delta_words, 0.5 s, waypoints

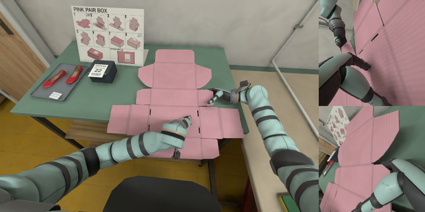R 201 495 405, -94 13 -33, -25 40 88, 81, tips 13 -10 103, 17 93 103, 4 90 105. L 74 540 287, -29 84 46, -86 -1 -51, 81, tips 13 11 103, 13 -88 104, 3 -89 105. Base. Head 6 50. Camera 1407, -1 81 59, 100 1 0

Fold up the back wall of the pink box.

R right 3 up 23 near 55 tipaway 18 ccw 14 tipright 4t500500500i501490503m500500500 L left 12 down 11 away 18 tipaway 6 cw 19 tipleft 1t501500500i511498500m501500500 B501500500
